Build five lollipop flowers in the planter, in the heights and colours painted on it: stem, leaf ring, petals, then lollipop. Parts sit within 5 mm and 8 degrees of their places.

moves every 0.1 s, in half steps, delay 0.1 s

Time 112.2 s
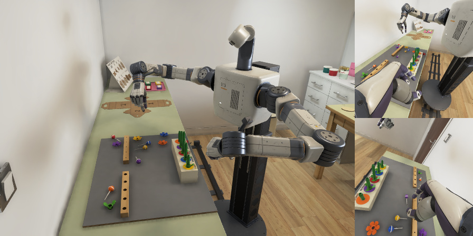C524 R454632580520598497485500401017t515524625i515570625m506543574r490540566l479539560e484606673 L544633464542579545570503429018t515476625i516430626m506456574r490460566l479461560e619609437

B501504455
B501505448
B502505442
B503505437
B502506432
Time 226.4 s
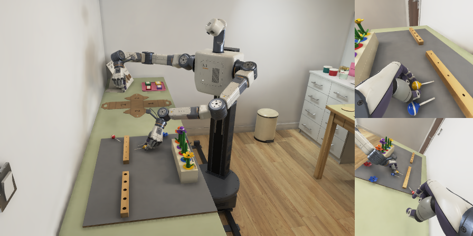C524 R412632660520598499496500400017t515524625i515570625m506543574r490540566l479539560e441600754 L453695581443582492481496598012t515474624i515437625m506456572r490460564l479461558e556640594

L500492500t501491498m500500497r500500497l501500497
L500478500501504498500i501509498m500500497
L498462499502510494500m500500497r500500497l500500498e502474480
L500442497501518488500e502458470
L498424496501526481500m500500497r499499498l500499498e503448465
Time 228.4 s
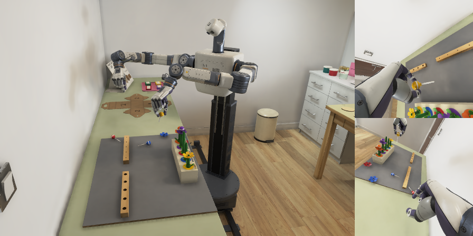C524 R411632660520598499496500400017t515524625i515570625m506543574r490540566l479539560e441601754 L480629550513597479588498547012t515473624i515437626m506455563r490458557l478459552e576593569

L577498420468552489500
L578504418467552494500
L577508417468550497500
L578514418467548498500e605520492
L576524422469546502500e600522498
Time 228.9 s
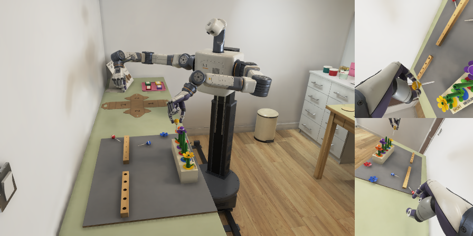C524 R412632660520598499496500400017t515524625i515570625m506543574r490540566l479539560e441600754 L499629528503585448600499504012t515473624i515437626m506455563r490458557l478459552e600595563

L565532434473540503500
L548540451480532503500
L527544470485524504500
L513550485488520503500t500492498r500499499
L506548495489516502500
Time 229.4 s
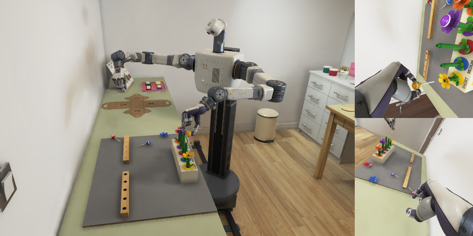C524 R412632660520598499496500400017t515524625i515570625m506543574r490540566l479539560e441600754 L511636515484574435597500476012t515473624i515437626m506455563r490458557l478459552e620602563

L503540500493512503500
L502526501496508502500
L500516500
L500508500
hold
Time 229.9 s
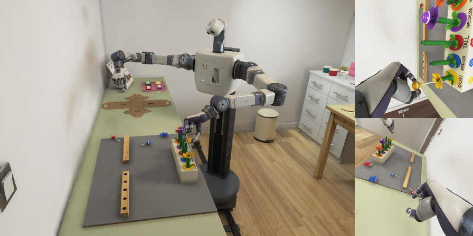C524 R412632660520598499496500400017t515524625i515570625m506543574r490540566l479539560e441600754 L512645514476570432594500466012t515473624i515437626m506455563r490458556l478459551e622607564

hold
hold
L500502500502500501500
L502506501503500502500
L502510501505500504500
L502510501
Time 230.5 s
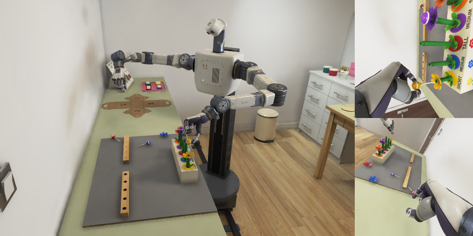C524 R412632660520598499496500400017t515524625i515570625m506543574r490540566l479539560e441600754 L512647514475571434594501466012t515473624i515437626m506455563r490458556l478459551e623607564

L500510500
L500512500
L500512500
L500508500
L500504500
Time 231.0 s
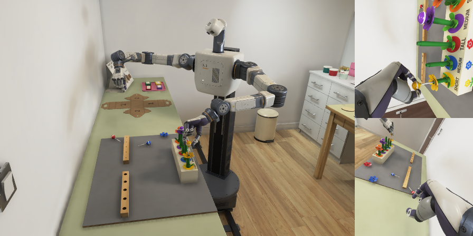C524 R412632660520598499496500400017t515524625i515570625m506543574r490540566l479539560e441600754 L512649514475571434594502466012t515473624i515437626m506455563r490458556l478459551e623609564

hold
hold
hold
L500512500
L500526500
L500538500
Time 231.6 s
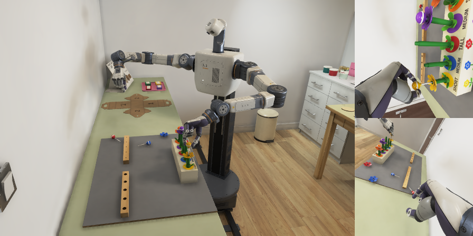C524 R412632660520598499496500400017t515524625i515570625m506543574r490540566l479539560e441600754 L512651514475571434594502466012t515473624i515437626m506455563r490458556l478459551e623609564

L500540500499500502500e499510502
L500536503
L502524501
L500514500
L500508500
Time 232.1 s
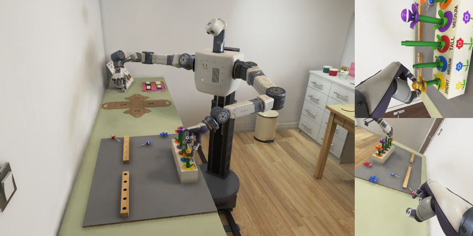C524 R412632660520598499496500400017t515524625i515570625m506543574r490540566l479539560e441600754 L512660514474571434594503466012t515473624i515437626m506455563r490458556l478459551e622612565

hold
L500502500
hold
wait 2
L500498500t500496500i501505499
Lt501500500i500501500
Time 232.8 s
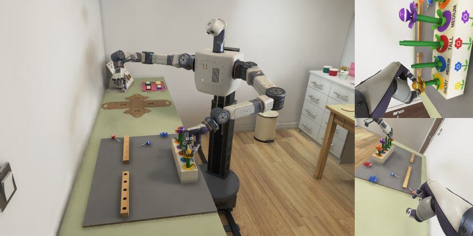C524 R412632660520598499496500400017t515524625i515570625m506543574r490540566l479539560e441600754 L512660514474571434594503466012t515473624i515437626m506455563r490458556l478459551e622613565

L500494500t500502500i500498500
L500492500t500504500i499496500
L500488500t500510499i500487499m500500502r500501502l500501502
L500488500t500519499i500478499m500501505r500501504l500501504
L500486500t500514500i500482500m500501504l500501503
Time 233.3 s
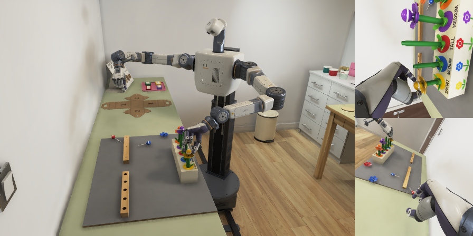C524 R412632660520598499496500400017t515524625i515570625m506543574r490540566l479539560e441600754 L512659514474571434594503466020t515479624i515432626m506455564r490458557l478459552e622612565

L497484500t500508500i500490500m500500506r500501506l501501505
L489482505503498500500i500498500m500500506
L479484512504496498500r500501505l500501504
L456484530507494497500m500500503r500500502l500500502
L435484549511490498500r500500502
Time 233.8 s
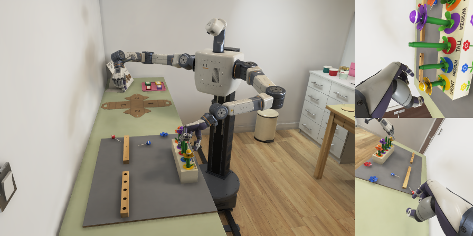C524 R412632660520598499496500400017t515524625i515570625m506543574r490540566l479539560e441600754 L510655515476572435595503468042t515492624i515414626m506456573r490460564l479461558e621611564

L425486567515488496500
L427490578516486494500
L436494585515486496500e437496499
L442496591517486497500
L453502597520486497500
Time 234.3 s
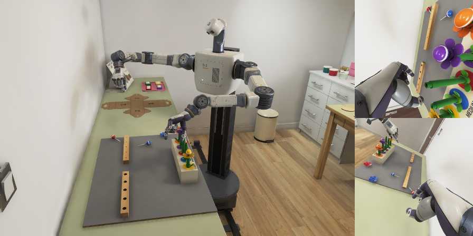C524 R412632660520598499496500400017t515524625i515570625m506543574r490540566l479539560e441600754 L493652533485580442598503478042t515493624i515414625m506456574r490460566l479461560e605611563

L460504600520484497500
L468508600518484498500
L472510603520484500500
L480514604520484500500
L482514603520484500500e459514512
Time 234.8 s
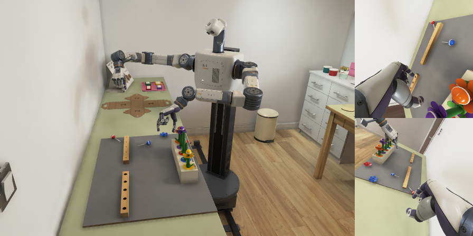C524 R412632660520598499496500400017t515524625i515570625m506543574r490540566l479539560e441601754 L483654559493589455600504493042t515493624i515414625m506456574r490460566l479461560e592613565

L488518602520484500500
L491520602520484500500
L492526603522484501500
L494528601520486502500
L496532601520486502500
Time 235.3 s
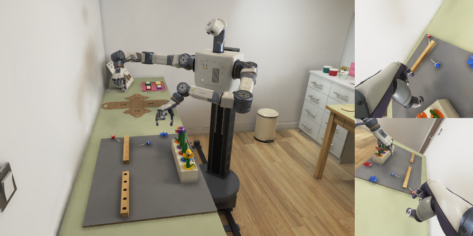C524 R412632660520598499496500400017t515524625i515570625m506543574r490540566l479539560e441600754 L480659586498596471600504508042t515493624i515414625m506456574r490460566l479461560e582620569

L499538598519486501500e466538527
L497546594518486503500e466540530
L495554590516486504500
L495566583516486504500
L493574569516486504500
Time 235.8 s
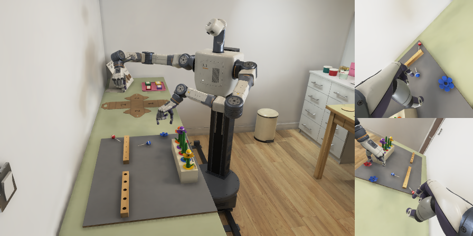C524 R412632660520598499496500400017t515524625i515570625m506543574r490540566l479539560e441600754 L479670612498599487598505521042t515493624i515414625m506456574r490460566l479461560e573631577

L494574545515488503500
L496568526510492503500
L497550510506496502500
L499534504503498502500e505514506
L500518500
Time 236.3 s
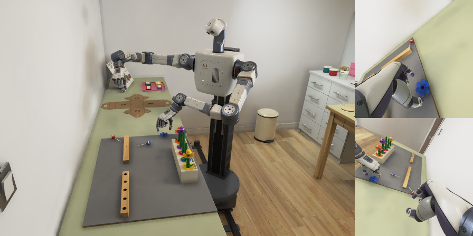C524 R412632660520598499496500400017t515524625i515570625m506543574r490540566l479539560e441600754 L478687623496600498595504531042t515493624i515414625m506456574r490460566l479461560e572644585

L500510500
hold
L500502500
hold
hold
L500510500t500495500i500505500
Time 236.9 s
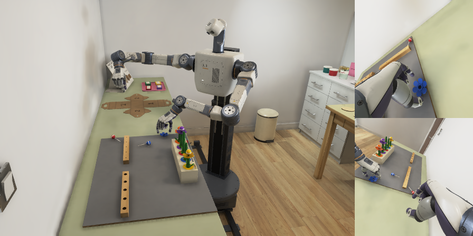C524 R412632660520598499496500400017t515524625i515570625m506543574r490540566l479539560e441601754 L478690624495600498595505531042t515493624i515414625m506456574r490460566l479461560e573645585

L502522501501498498500
L502526501t500495500i500505500
L499522502t500496500i500505500
L498514499t500496500i500505500
L500508500i500505500
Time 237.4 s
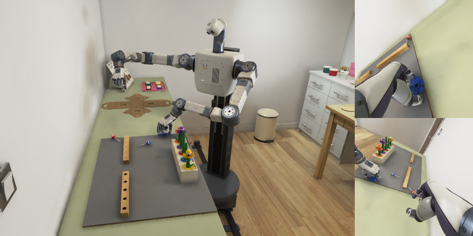C524 R412632660520598499496500400017t515524625i515570625m506543574r490540566l479539560e441601754 L478694624496600499595504532034t515487624i515420626m506456574r490460566l479461560e573647586

Lt500496500i500505500
Lt500496500i500506500
Lt500496500i500502500
Li500504499r500500499
Lt501492499i501508498m500500497r500500497l500500498
Ll501500497
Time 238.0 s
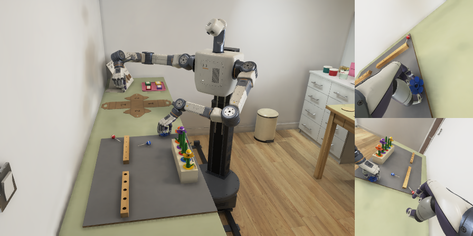C524 R412632660520598499496500400017t515524625i515570625m506543574r490540566l479539560e441601754 L478695624496600499595504532028t515484624i515426626m506456574r490460566l479461560e573647587

Lt501491499i501508499m500500497r500500497
L498498499i501507499m500500497r500500497l501499497
L498494499m500500497
L498480499m500500497r499500497l500500498
L501462498500496500500m500500497r499500497l500500498
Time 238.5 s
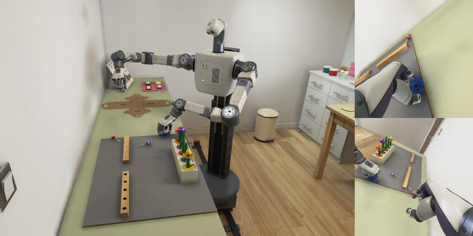C524 R412632660520598499496500400017t515524625i515570625m506543574r490540566l479539560e441601754 L478695624496600499595504532027t515484624i515427625m506456569r491460561l479460555e573647586

L503442492500492500500e492476487
L503426485500488500500m500500497r500499498l500499498e490468483
L502416470500484500500e492464480
L504412454500482500500e495460476
L504418436498480499500m500499499r500499499l500499499
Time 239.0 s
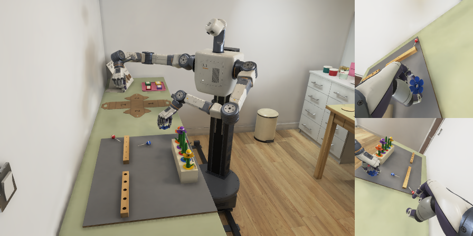C524 R412632660520598499496500400017t515524625i515570625m506543574r490540566l479539560e441600754 L478679620496600499592504540027t515484624i515427625m506456565r490459558l479459553e572641583

L505424425500478500500
L502432415501478498500
L501442410501478498500r500499499
L500450404500478500500
L501456402500478500500e516464477
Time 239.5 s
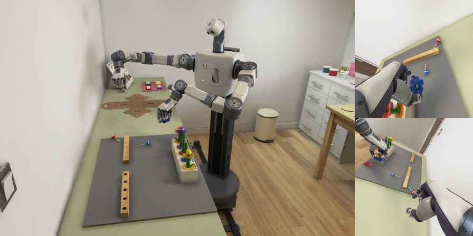C524 R412632660520598499496500400017t515524625i515570625m506543574r490540566l479539560e441601754 L479660601497600498583503556027t515484624i515427625m506455563r490458557l478458552e573631577

L504462399498476499500
L506466399498476499500
L510472397500476500500
L513474396500478500500
L518480397500478500500
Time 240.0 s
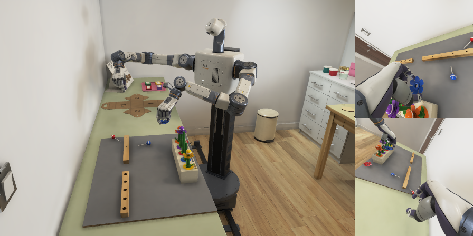C524 R412632660520598499496500400017t515524625i515570625m506543574r490540566l479539560e441600754 L481650575498600498569503572027t515484624i515427625m506455563r490458557l478458552e577624572

L525484397500478500500
L534486399499476502500e528482485
L544490401497478500500e532480483
L552494407498478499500
L563500412500478500500
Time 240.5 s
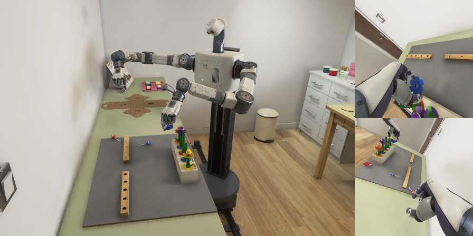C524 R412632660520598499496500400017t515524625i515570625m506543574r490540566l479539560e441600754 L488646548498600497553503585027t515484624i515427625m506455563r490458557l478458552e584619568

L571504423500480500500
L578512433500482500500
L568514453500486500500
L549516473500490500500
L525514489498494499500
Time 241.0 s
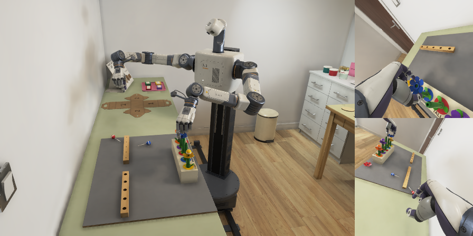C524 R412632660520598499496500400017t515524625i515570625m506543574r490540566l479539560e441600754 L505648530498600498539503592027t515484624i515427625m506455563r490458557l478458552e597620566

L511512495
L503510500
L500508500
L500508500
L500508500
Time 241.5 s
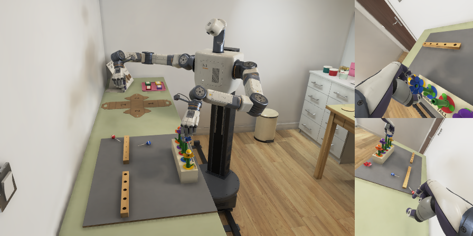C524 R412632660520598499496500400017t515524625i515570625m506543574r490540566l479539560e441600754 L510651528499600497536503593027t515484624i515427625m506455563r490458557l478458552e600622566

hold
hold
hold
L500502500500498500500
L500506503499496502500
L500512503499496502500e503500500
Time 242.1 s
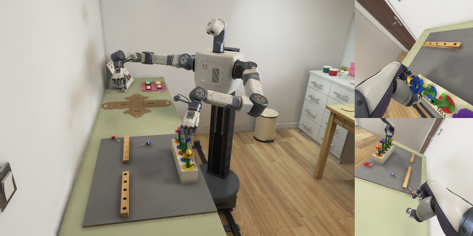C524 R412632660520598499496500400017t515524625i515570625m506543574r490540566l479539560e441600754 L510652528499600497535503594027t515484624i515427625m506455563r490458557l478458552e600622566

L500512503
L500510500
L500512500
L500512500
L500512500
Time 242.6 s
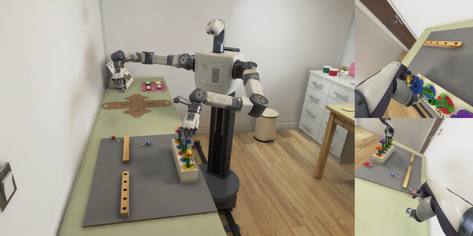C524 R412632660520598499496500400017t515524625i515570625m506543574r490540566l479539560e441600754 L510655528498600496534504594027t515484624i515427625m506455563r490458557l478458552e600623566

hold
L500504500
hold
hold
L500498500t501495500i500504500
Lt500499500i500501500
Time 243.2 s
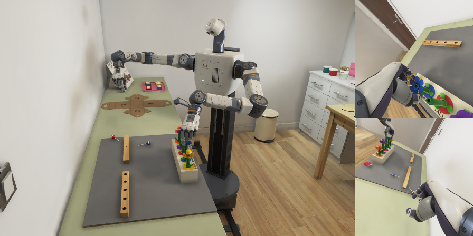C524 R412632660520598499496500400017t515524625i515570625m506543574r490540566l479539560e441600754 L510656528498600496534504594027t515484624i515427625m506455563r490458557l478458552e601624566

L500494500t500502500i500498500
L500492500t500504500i500496500
L500490500t500504500
L499488502t500502500i500496500m500500502r500501501l500501501
L499486502i500497500m500501505r500501504l501502503
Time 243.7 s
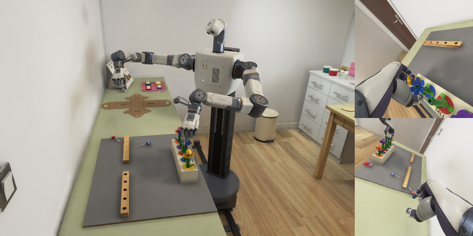C524 R412632660520598499496500400017t515524625i515570625m506543574r490540566l479539560e441600754 L510655528498600496534504594033t515487624i515423625m506455564r490458557l478458552e600623566

L497486500499498502500m500500506l500501502
L490488500500498503500m500500506r500501503l501501505
L479488502502496504500i500499500m500500505r500501505
L452492512503492507500m500501504l500501504
L428496525505488511500r500500504
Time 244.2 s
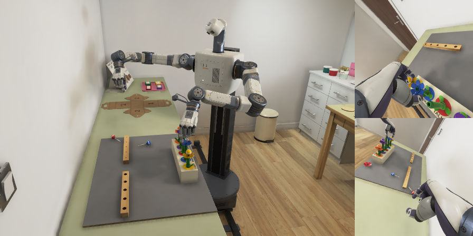C524 R412632660520598499496500400017t515524625i515570625m506543574r490540566l479539560e441600754 L507651529496600497531504595035t515488624i515420625m506456572r490460563l479461557e598622566

L412504543505484514500l500500502
L411510555506482516500m500500501e428508522
L418520569506482519500
L427524578505480521500
L436528585503480520500
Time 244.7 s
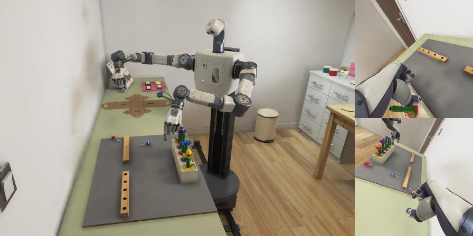C524 R412632660520598499496500400017t515524625i515570625m506543574r490540566l479539560e441600754 L485654542482598500516503599034t515488624i515420625m506456574r490460566l479461560e581624571

L443530590502480521500
L449534594502480521500e462538536
L455538596502480521500e464538540
L459540594502480521500e464542546
L461544595502480521500e465546551
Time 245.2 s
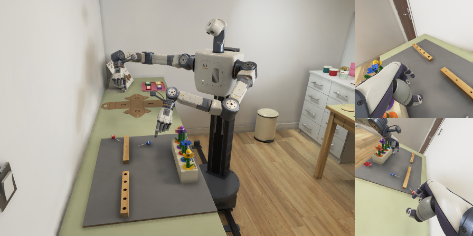C524 R412632660520598499496500400017t515524625i515570625m506543574r490540566l479539560e441601754 L470662566464593497498502600034t515488624i515420625m506456574r490460566l479461560e569634581

L463550592500482520500e466544554
L462556594500482520500e464532550
L465564586499482519500e464512540
L468570575497484518500e462496532
L477564550497486515500e471494523
